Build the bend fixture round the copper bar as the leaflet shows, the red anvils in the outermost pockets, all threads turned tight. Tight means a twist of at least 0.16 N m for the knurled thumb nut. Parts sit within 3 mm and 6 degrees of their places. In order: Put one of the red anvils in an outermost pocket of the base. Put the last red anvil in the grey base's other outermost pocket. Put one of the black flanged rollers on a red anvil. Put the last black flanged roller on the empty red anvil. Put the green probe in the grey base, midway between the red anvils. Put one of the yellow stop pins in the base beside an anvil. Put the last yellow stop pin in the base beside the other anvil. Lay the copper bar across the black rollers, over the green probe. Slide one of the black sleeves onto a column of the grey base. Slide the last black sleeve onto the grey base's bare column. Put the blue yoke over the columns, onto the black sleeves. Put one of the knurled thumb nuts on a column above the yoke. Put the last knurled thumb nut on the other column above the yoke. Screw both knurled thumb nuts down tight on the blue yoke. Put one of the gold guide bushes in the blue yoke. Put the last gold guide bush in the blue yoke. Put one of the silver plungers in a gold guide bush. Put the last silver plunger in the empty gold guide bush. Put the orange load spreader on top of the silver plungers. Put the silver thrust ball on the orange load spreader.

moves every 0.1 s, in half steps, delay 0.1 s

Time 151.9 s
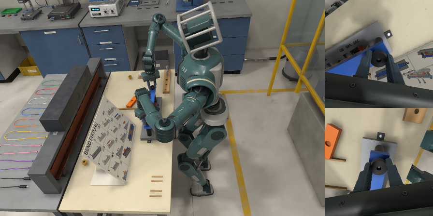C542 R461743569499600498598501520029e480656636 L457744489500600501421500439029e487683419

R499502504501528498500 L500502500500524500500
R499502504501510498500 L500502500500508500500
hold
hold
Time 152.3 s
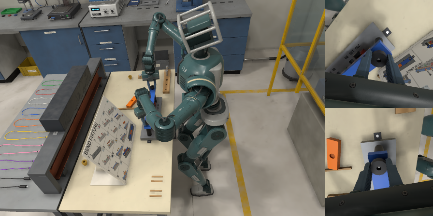C542 R461743569499600498600501506029e480654635 L457744489500600501414500448029e487683420

R499502504501498498513 L500502500500498500513
hold
R499500502
hold
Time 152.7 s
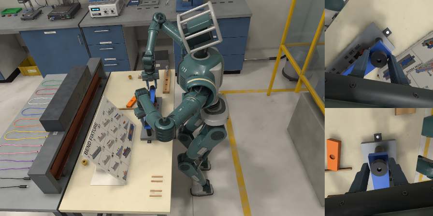C542 R461743570500600498600500507042e480654636 L457744489500600501415500448042e487683419

R501500498500494500500 L500500500500492500500
R500500500500456500500 L500500500500456500500
R500500500500416500500 L499500502500418500500
R500500500500398500500 L499500502500400500500
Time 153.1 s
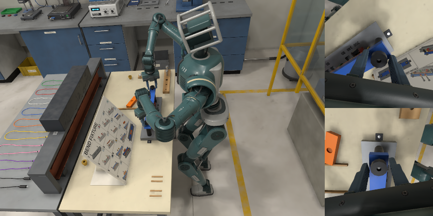C542 R461743570500600498592501539042e479656637 L457744489500600501436501423042e487683419

R500500500500396500500 L500500500500396500500
R500500500498396499500e496518507 L500500500500394500500e499494502
R500500500498396499500 L500500500500396500500
R500500500499394502500 L500498500500396500500
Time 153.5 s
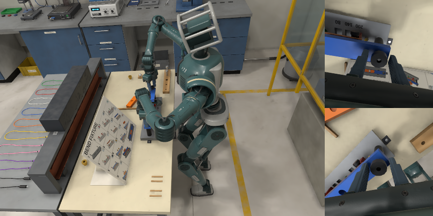C542 R461743570501600498537501593042e478661639 L457744489499600501510501400042e487683420

R500502500499396502500 L501500498500396500500
R500502500500396500500 L500500500500394500500e501494498
R500500500500394500500 L500500500500394500500
R500500500500396500500e497510503 L500500500500396500500
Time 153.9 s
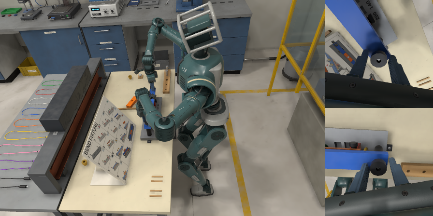C542 R461743570500600499459501591042e477665641 L457744489500600500578500438042e487682420

R500500500498396499500 L500500500500396500500
R500500500498394499500 L500500500500394500500e500496500
R500500500499396502500 L500500500500396500500
R500500500499396502500 L500500500500396500500
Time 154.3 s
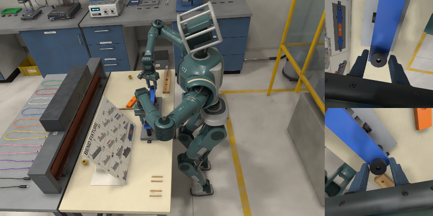C542 R461743570500600499406501535042e477668642 L457744489500600500599500512042e487682420

R501500498500394500500e499510502 L500500500500394500500e500492500
R498500499500394500500 L500500500499394502500
R500500500500394500500 L500500500499396502500
R500500500498396499500e499510504 L500500500500396500500
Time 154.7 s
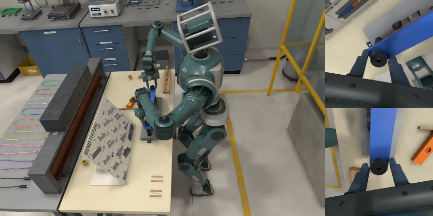C542 R461743570500600499410499457042e476671642 L457744489500600500561500579042e487681420

R500500500498396499500 L500500500500394500500
R500500500500396500500 L500500500500396500500e501494498
R500500500500396500500 L500500500500396500500
R500500500500394500500 L499500502500394500500
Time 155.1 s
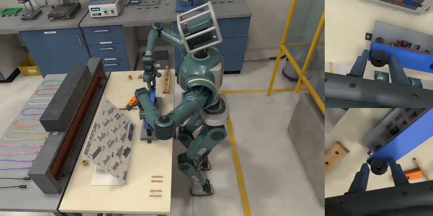C542 R461743570500600499467499406042e476674643 L457744489500600500485500599042e487680420

R500500500500394500500e500508503 L500500500500394500500e500494500
R500500500500396500500 L500500500499396502500
R500500500498396499500 L500500500499396502500
R500500500498394499500e500508503 L500500500500394500500
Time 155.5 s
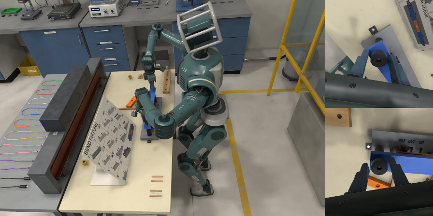C542 R461743570500600499545499411042e476676644 L457744489500600500419500559042e487680420

R500500500500400500500 L500500500500400500500
R501500498500420500500 L500500500500420500500e501494498
R500500500500444500500 L500500500500444500500
R500500500499472502500 L500500500500472500500
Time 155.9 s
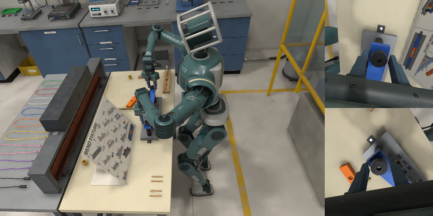C542 R461743570500600499588499453042e475677644 L457744489500600500400500501042e487679420

L500500500500492500500
R500500500500500500500
R499500502500500500460 L500500500500500500460
R500500500500500500460 L500500500500500500460
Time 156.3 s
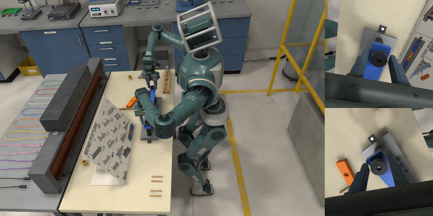C542 R461743570500600498590500456038e476678644 L457744489500600500400500497042e487679420

R500500500500500500462 L500500500500500500460
hold
hold
hold
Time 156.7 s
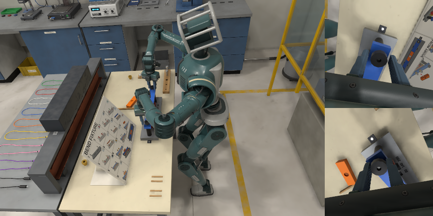C542 R461743570500600498590499456031e476678644 L457744489500600500400500497034e487679420

L500500500500500500466
hold
R500500500500508500500 L500500500500508500500
R500500500500544500500 L500500500500544500500
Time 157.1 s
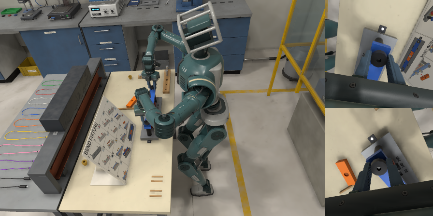C542 R461743570500600498589499454031e476678644 L457744489500600500400500500031e487679420

R500500500501584498500e499490494 L500500500500584500500
R499500502501604498500 L500500500500602500500
R499500502500606500500 L500500500500606500500e501500498
R499500502502606501500 L500500500500606500500
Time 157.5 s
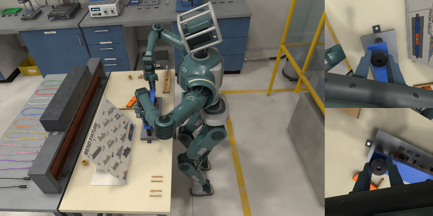C542 R461743570500600498538498407031e476676644 L457744489500600500424499565031e487680420

R499500502503606500500e499486494 L500500500500604500500
R499500502500608500500 L500500500500604500500
R499500502502606501500 L500500500498604499500e497496503
R499500502503606500500e501482496 L500500500498604499500
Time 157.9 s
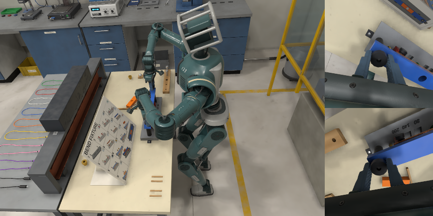C542 R461743570500600499459499409031e476674643 L457744489500600500493500600031e487680420

R499500502501606498500 L500500500500606500500
R499500502503606500500 L500500500500606500500
R497500503503606500500 L500500500498604499500
R499500504503608500500e502484494 L500500500500606500500
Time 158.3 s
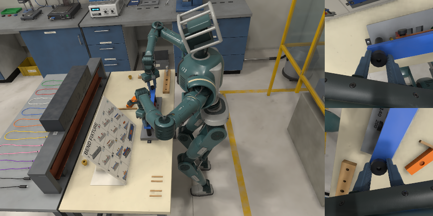C542 R461743570500600498406499466031e476671642 L457744489500600500566500575031e487681420

R500500503501608498500 L500500500500606500500
R500500503501608498500 L500500500498606499500e497496503
R500500503501606498500e502482494 L500500500498604499500
R500500503501606498500 L500500500500604500500
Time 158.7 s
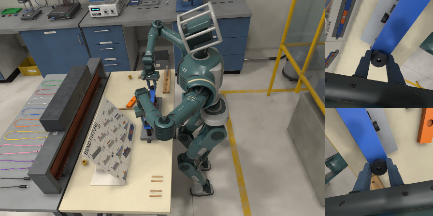C542 R461743570500600498411501545031e477668641 L457744489500600500600500505031e487681420

R500500503501606498500 L500500500500606500500
R500500503501606498500e504484493 L500500500500606500500
R500500503501606498500 L500500500500604500500
R500500503501608498500 L500500500500604500500
